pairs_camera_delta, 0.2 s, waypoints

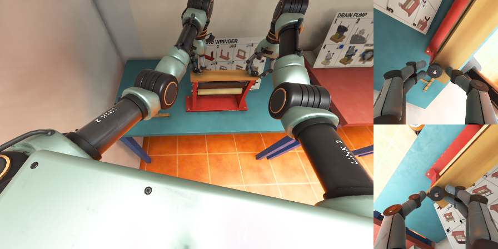R 326 -244 631, 0 49 87, -73 -59 33, 37, tips 0 -28 146, 12 27 147, -12 26 146. L 45 -268 645, 0 49 87, 52 74 -42, 37, tips 0 28 146, 12 -26 147, -12 -27 147. Base. Camera 692, 0 -48 -87

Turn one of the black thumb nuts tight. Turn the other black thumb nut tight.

R: position x=-1 y=-1 z=-1 rotation rx=-0.1 ry=-13.6 rz=-24.5 grip=+1 thumb thumb_x=+0 thumb_y=-1 thumb_z=+0 index index_x=+0 index_y=+0 index_z=+0 middle middle_x=+0 middle_y=+0 middle_z=+0 | L: position x=-1 y=-1 z=+0 rotation rx=-0.1 ry=-13.6 rz=-24.5 grip=+1 thumb thumb_x=+0 thumb_y=+1 thumb_z=+0 index index_x=+0 index_y=+0 index_z=+0 middle middle_x=+0 middle_y=+0 middle_z=+0 | base forward=+0 left=+0 turn_left=+0.0
